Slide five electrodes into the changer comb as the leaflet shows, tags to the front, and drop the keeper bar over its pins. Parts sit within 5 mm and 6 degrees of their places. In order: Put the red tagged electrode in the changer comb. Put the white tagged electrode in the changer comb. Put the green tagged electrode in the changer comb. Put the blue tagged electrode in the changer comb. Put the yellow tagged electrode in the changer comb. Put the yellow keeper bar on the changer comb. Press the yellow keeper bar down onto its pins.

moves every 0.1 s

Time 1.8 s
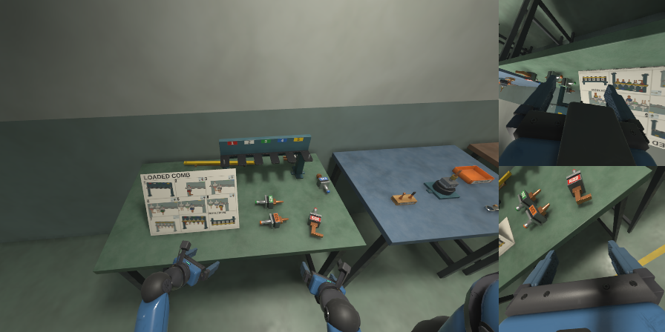C543 R559687312510572568592519467094e543640193 L459687326537570561414501551094e444653211 E494542

R500500500500500500467
R500501500499501501500 L498500495499500502500
R501502501496504502500 L496501489496501505500
R502503501494507503500 L494501481494501508500
R503504501493509504500 L492502475492501510500
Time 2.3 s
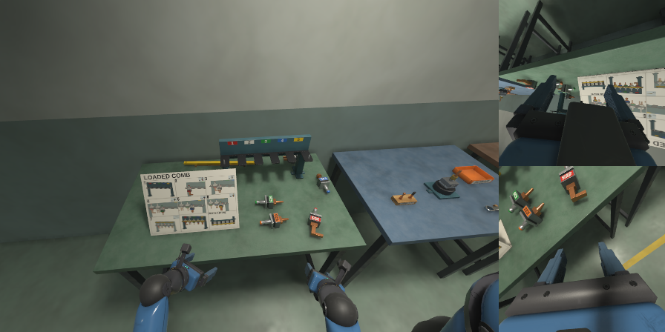C543 R560688312511576564590520460061e544642195 L457687321532575557414498551094e444652208 E494542

R503504501493509505500 L491502472491501511500
R502502501493509504500 L490501472491502512500
R501502500495507503500 L490500471491502512500
R500501500497505502500 L490499471491501512500
L490499473491501511500
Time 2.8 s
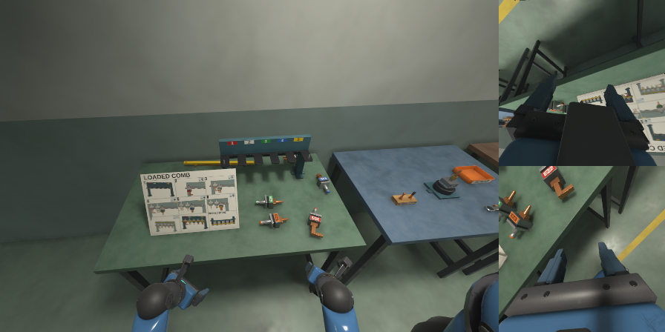C543 R561690312515583554581521445061e547646201 L451687304513590542418486555094e442650201 E494542

R500499500499501500500 L491499475492501510500
L493499480494501508500
R500500500 L495499487496501506500
L498500493497500503500
hold
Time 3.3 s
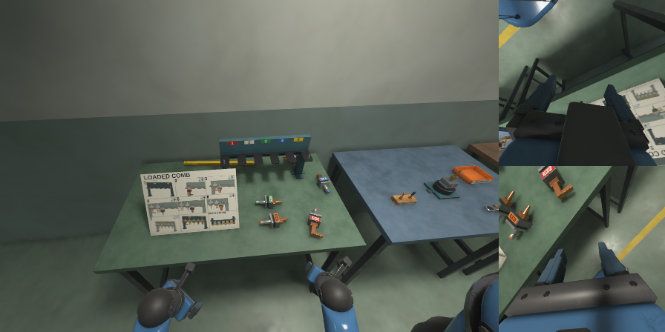C543 R561689313515583553581521445061e547646202 L448687296503594534420482558094e439649198 E494542

L500500500
hold
hold
B501501499
B505506493
B512515484
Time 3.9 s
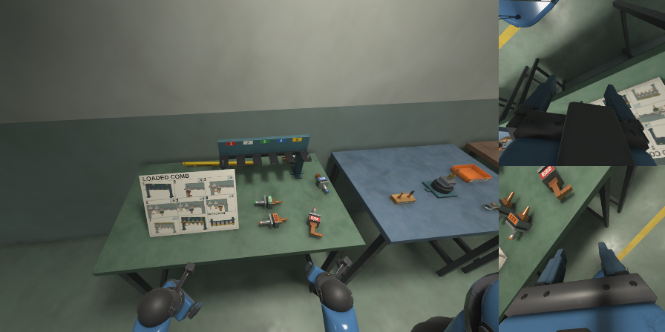C542 R560690313515583553581521445061e547646203 L447687296503594534420482557094e439649198 E494542

B521525474
B529533464
B535539456
B539543452
B541545450
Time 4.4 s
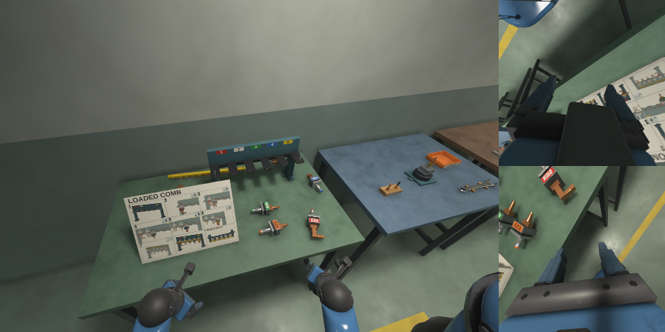C543 R561689313515583553581521445061e548646202 L448687296503594534420482558094e440649199 E494542

B540544450
B538542452
B534538457
B528532464
B521524472
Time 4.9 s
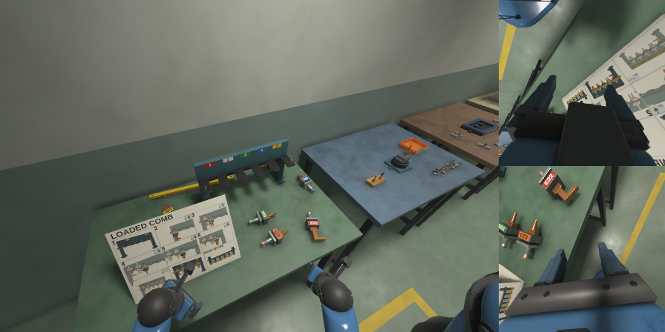C543 R561689312515584553581520445061e550646200 L448687296503594533420482558094e442649196 E494542

B513515483
hold
hold
hold
hold
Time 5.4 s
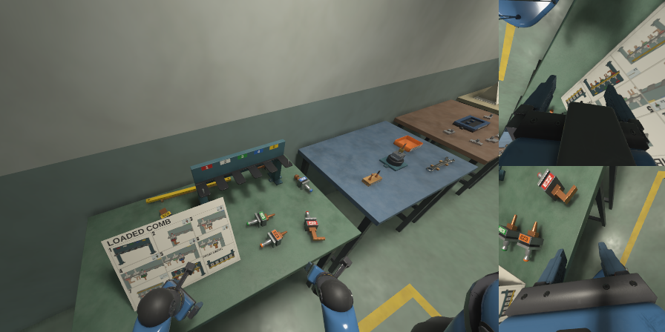C543 R560690313515583553581521445061e546646202 L447687296503594534420482558094e439649199 E494542

hold
hold
hold
hold
hold
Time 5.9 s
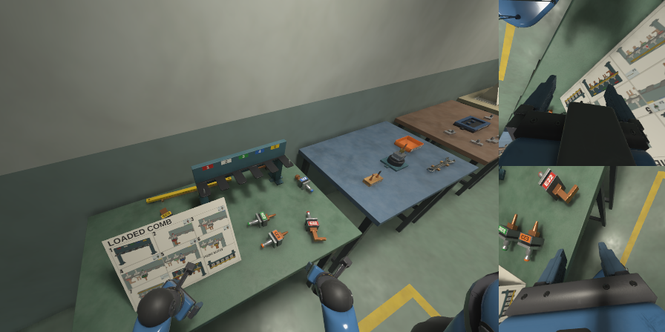C543 R561689312515583553581521445061e547646201 L448687296503594534420482558094e440649198 E494542

hold
R503500510499504501500
R504500522498509501500
R505501532496512501500
R506502538495515502500
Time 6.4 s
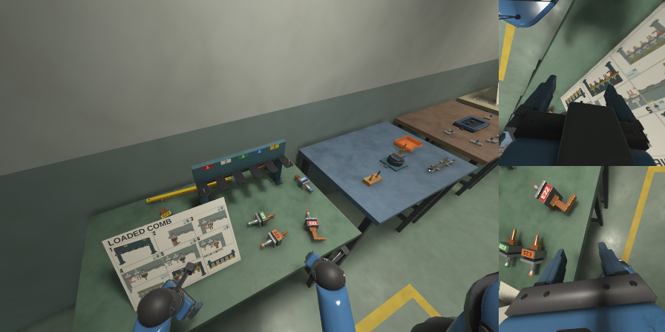C543 R563690323521586547571520433061e549651214 L448687296503594534420482558094e440649199 E494542

R505500540496516502500
R504498539496516501500
R504497537495516501500
R503497536495516500500
R502498536495516500500
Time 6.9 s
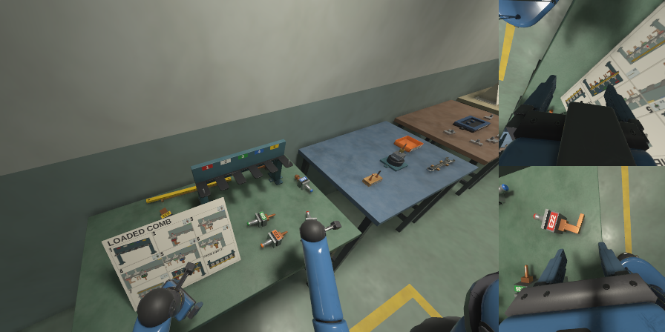C543 R566689345531590531546514412061e550656246 L448687296503594534420482558094e439649199 E494542

R501499536495515500500
R501496536495515499500
R500493534495516499500
R499490532496516499500
R498488530496515499500
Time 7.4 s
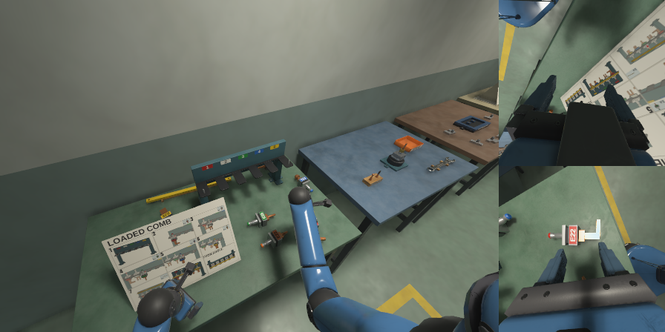C543 R566686363539591512517505402061e548650276 L448687296503594534420482558094e439649198 E494542

R499489527496514499500
R501492523497513498500
R503499515498508498500
R504505507499504499500
R504505502
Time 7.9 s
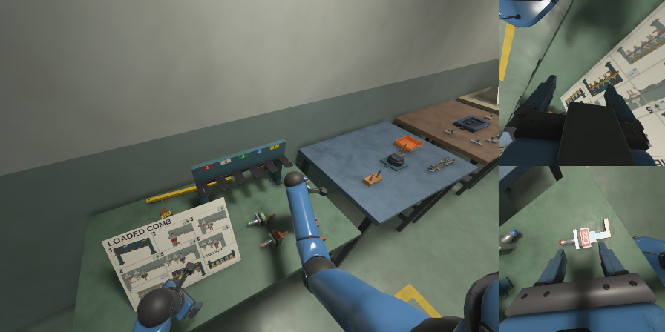C543 R568685372543590500500500400061e547641293 L448687296503594534420482558094e439649198 E494542

hold
hold
hold
hold
hold
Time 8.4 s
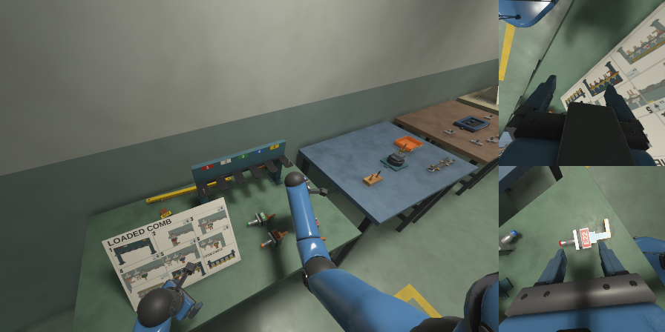C543 R568685372543590501501500400061e547641293 L448687296503594534420482558094e440649198 E494542

R506514500
R512528500499500501500
R514533499
R514530500
R511525500
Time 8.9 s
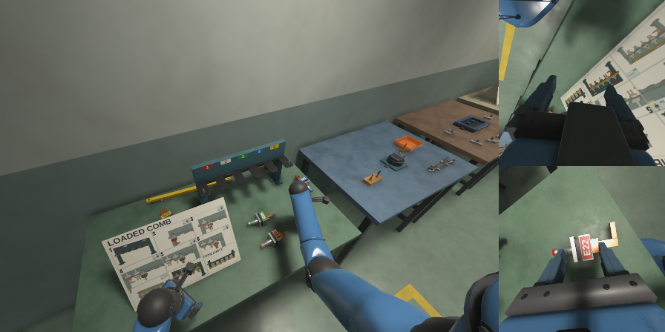C543 R574700372542591499501499400061e549641293 L447687296503594534420482558094e439649198 E494542

R508518500501500500460
R505511500501500500460
R503506500500499500460
R501502500500499500460
R500500500500500500490
R500501500500500500490
